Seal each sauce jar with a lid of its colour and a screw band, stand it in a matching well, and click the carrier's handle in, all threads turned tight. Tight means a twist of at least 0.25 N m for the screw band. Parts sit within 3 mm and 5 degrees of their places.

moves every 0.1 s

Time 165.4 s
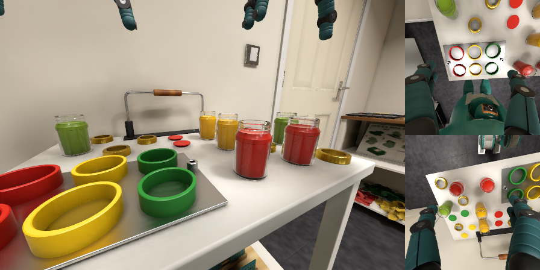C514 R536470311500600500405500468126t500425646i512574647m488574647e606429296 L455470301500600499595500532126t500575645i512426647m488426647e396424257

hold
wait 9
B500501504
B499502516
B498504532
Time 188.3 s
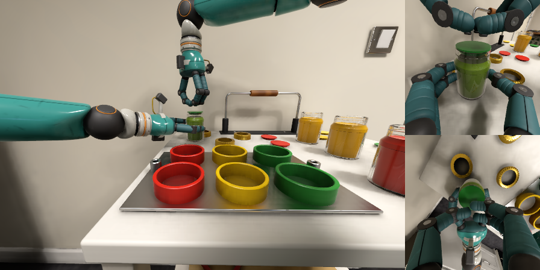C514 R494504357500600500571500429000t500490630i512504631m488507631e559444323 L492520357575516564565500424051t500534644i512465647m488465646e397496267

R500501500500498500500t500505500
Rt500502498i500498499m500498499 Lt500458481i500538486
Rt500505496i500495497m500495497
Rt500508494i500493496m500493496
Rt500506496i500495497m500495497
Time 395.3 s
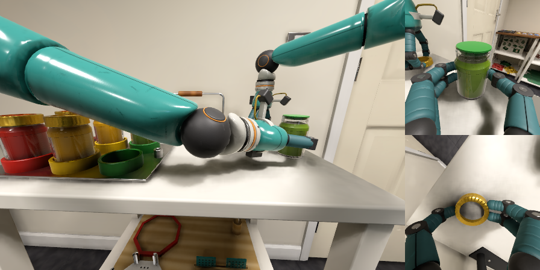C514 R555527370500600500429500430050t500464637i512531631m488531631e599459313 L551519326586516549550500413051t500533644i512465646m488465646e433481287

R499470495500495500500
R500464489500489500500m500493498
R500461478500478500500
R500463467500467500500
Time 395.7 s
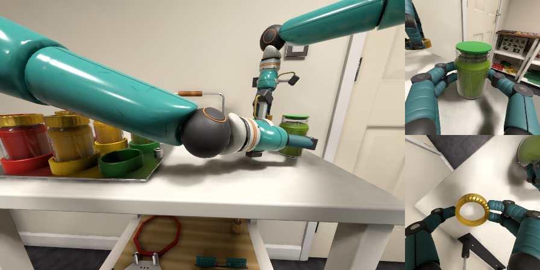C514 R554512363500600500448500415050t500465635i512531631m488532631e603454309 L551519326586516549550500413051t500533644i512465646m488465646e433481287

R499468458500458500500e520483480
R499476452499452500500e520486479
R498483450499450500500e519490479
R499490450500449500500e518491478
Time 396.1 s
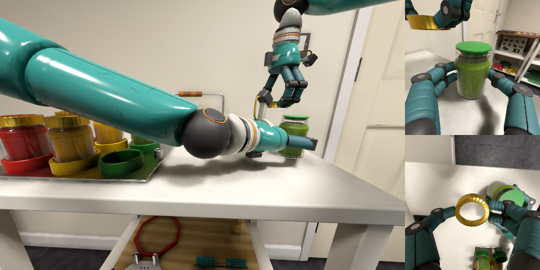C514 R553502343500600500516500401050t500465635i512531631m488532631e612449300 L551520326586515549550500413051t500533644i512465646m488465646e433482286

R499495451500450500500
R499500454499454500500
R499506464499464500500
R499508476500475500500
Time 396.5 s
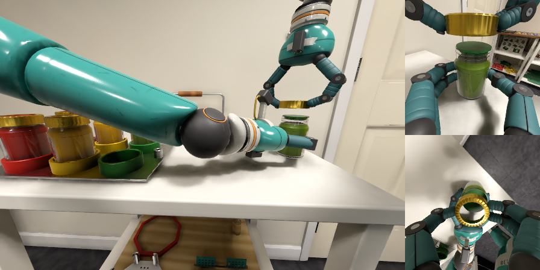C514 R553503325500600500569500428050t500465635i512531631m488532631e618446292 L551520326586516549550500413051t500533644i512465646m488465646e433481287

R499506488499487500500
Rt500512496i500493499m500493499
Lt500458480i500538487
hold
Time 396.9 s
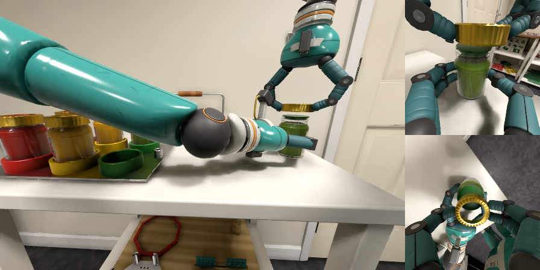C514 R552504323500600500575500433050t500465634i512532631m488532632e619446291 L551520326586516549550500413051t500533644i512465646m488465646e433481287

hold
R503501504501500500500
R506502508502500500500
R506503508
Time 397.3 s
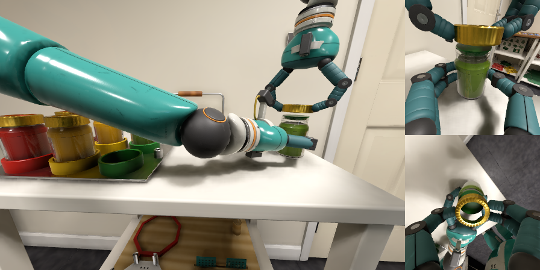C514 R554504326500600501574501433050t500465634i512532631m488532632e619446290 L551520326586516549550500413051t500533644i512465646m488465646e433481287

R503504506501500500500
R501505503501500500500
R500505501
R500506500
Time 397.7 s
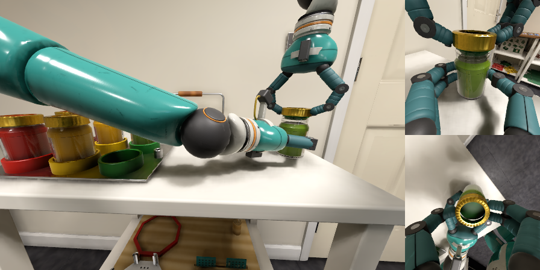C514 R555506327500600502574501433050t500465634i512532632m488532632e619446290 L551520326586516549550500413051t500533644i512465646m488465646e433481287

R500507500
R500507500
R500506499500504500500
R500504499500524500500
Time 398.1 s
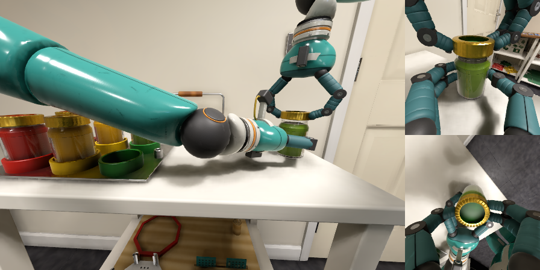C514 R554508327500600502570502429050t500465634i512532631m488532631e619447291 L551520326586516549550500413051t500533644i512465646m488465646e433481287

R501504499500546500500m500494500
R501504499499557500500
R501504499499559500500
R501504499500560500500
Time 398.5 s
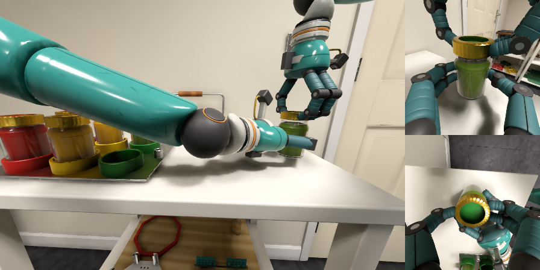C514 R555508327502600502496502400050t500465634i512532631m488532632e619447291 L551520326586516549550500413051t500533644i512465646m488465646e433481287

R501504499500560500500
R500504499499560500500e499498501
R500504499499560500500
R500503499500559500500
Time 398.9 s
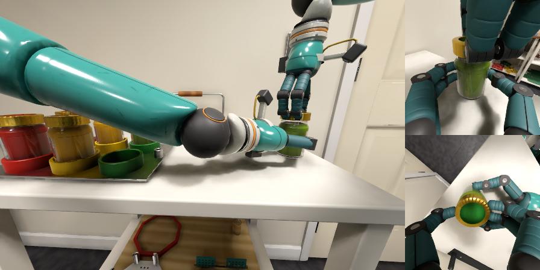C514 R554509326502600500421502439050t500465634i512532631m488533632e618447292 L551520326586516549550500413051t500533644i512465646m488465646e433481287

R500503499499559500500
R500503499499560500500
R500504499499560499500
R500504500499560499500
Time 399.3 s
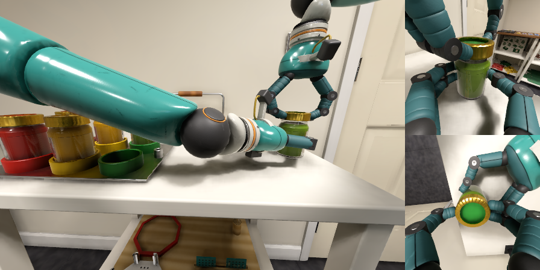C514 R554509326501600498402502522050t500465634i512532631m488533632e618447292 L551520326586516549550500413051t500533644i512465646m488465646e433481287

R500503500499559500500
R500503500500559500500
R500503500499559500500
R500503500499560500500e501498498
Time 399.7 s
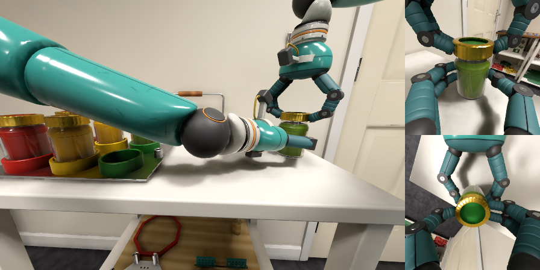C514 R554509326499600498453501588050t500465634i512532631m488533632e619447292 L551520326586516549550500413051t500533644i512465646m488465646e433481287

R501503500499560500500
R501503500499559500500
R501504500499559500500
R501504500499560500500
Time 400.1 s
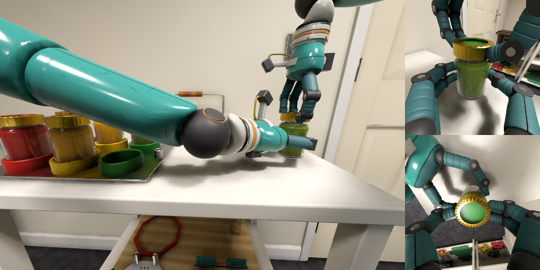C514 R554509327498600500537501593050t500465634i512532631m488533632e619447291 L551520326586516549550500413051t500533644i512465646m488465646e433482287

R501503500499560500500
R501503500499560500500
R501504500499560500500
R501503500499559500500
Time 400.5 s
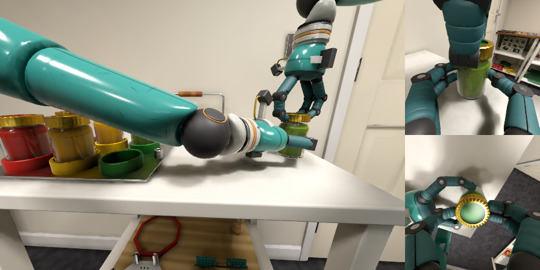C514 R554509327498600502595501531050t500465634i512532631m488533632e620447290 L551520326586516549550500413051t500533644i512465646m488465646e433482287

R501503499499555500500e499498500
R501503499499536500500
hold
R501503500499503501500
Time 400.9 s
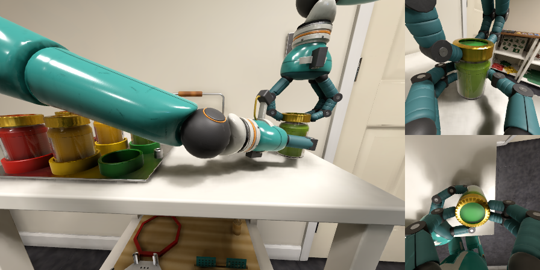C514 R554509327499600502599501490050t500465634i512532631m488533632e619446290 L551520326586516549550500413051t500533644i512465646m488465646e433482287

hold
hold
R500502499t500509496i500495499m500494499
R500500499499500499500t500503499i500498500m500498500
R500498499t500499501i500500501m500501501
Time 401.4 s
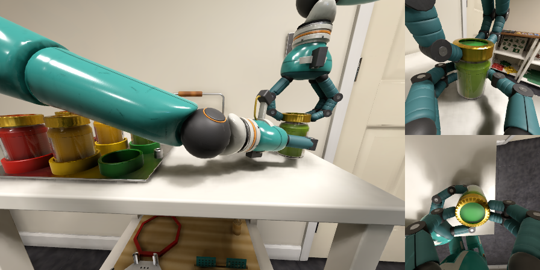C514 R554509327499600501599501489050t500465634i512532631m488533632e619446290 L551520326586516549549500413051t500533644i512465646m488465646e433481287

R500497499499496499500t500498503i500502503m500502503
R500496499499477499500t500498504i500503505m500503505
R500496499500456500500t500496506i500504507m500504507
R500498500500445500500t500495507i500506509m500506508
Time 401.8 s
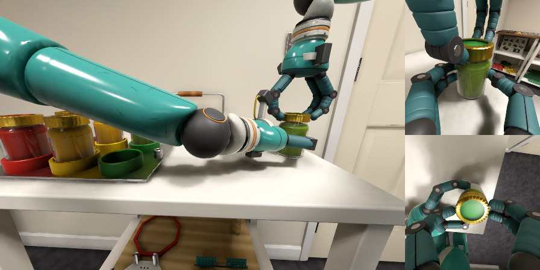C514 R554508326500600500598500522057t500462638i512536636m488536637e619446291 L551520326586516549550500413051t500533644i512465646m488465646e433481286

R500499500500443500500t500496504
R500500500500443500500
R500500500501443500500t500500499i500501501
R500500500501443500500e500498499
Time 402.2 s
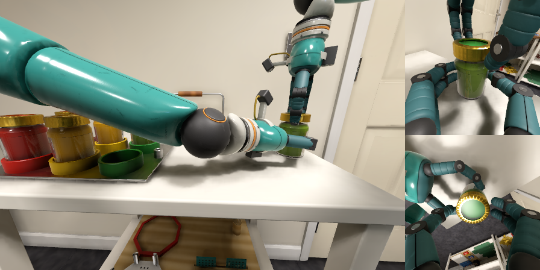C514 R554508326500600500548500588066t500458642i512541643m488541643e619447291 L551520326586516549550500413051t500533644i512465646m488465646e433481286

R500500500500443500500
R500500500500443500500
R500501500500443500500
R500500500500443500500
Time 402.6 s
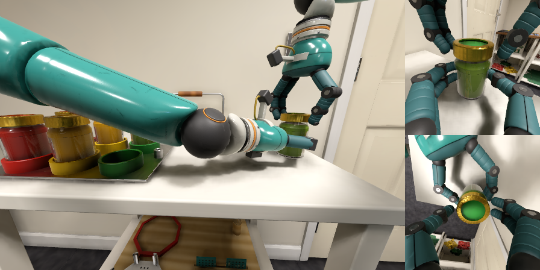C514 R554508326500600500467500594066t500458641i512541643m488541643e619447291 L551520326586516549550500413051t500533644i512465646m488465646e433481287

R500500500500443500500
R500500500500443500500
R500500500500443500500e500497499
R500500501501443501500
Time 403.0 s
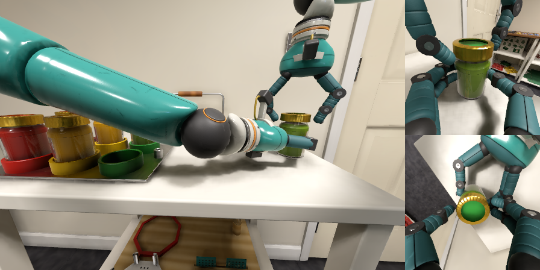C514 R554508326500600500407500537066t500458641i512541643m488541643e619447291 L551520326586516549550500413051t500533644i512465646m488465646e433481287

R500500500501443501500
R500500500500443500500
R500500500500443499500
R500500500501443500500
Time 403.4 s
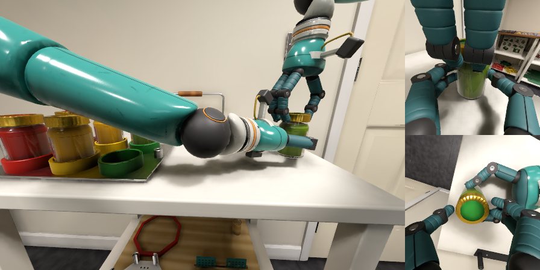C514 R554508326500600500410500456066t500458641i512541643m488541643e619447291 L551520326586516549550500413051t500533644i512465646m488465646e433481287

R500500500501443500500
R500500500500443500500
R500500500500443500500
R500500500500443500500
